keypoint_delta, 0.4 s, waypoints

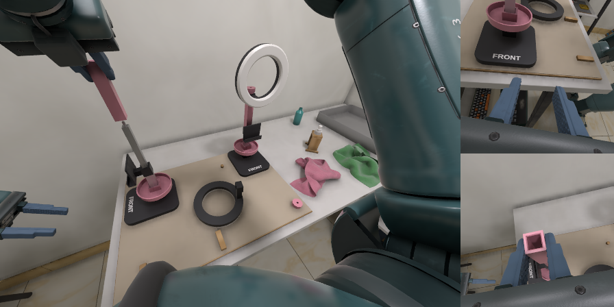R -238 66 305, -28 71 64, 92 0 40, 21. L -420 361 177, 83 51 20, 24 0 -97, 42. Base. Head -24 40. Camera 466, 0 64 77, 100 0 0

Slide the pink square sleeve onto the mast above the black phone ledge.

R499583500520500509481500492 L500500500
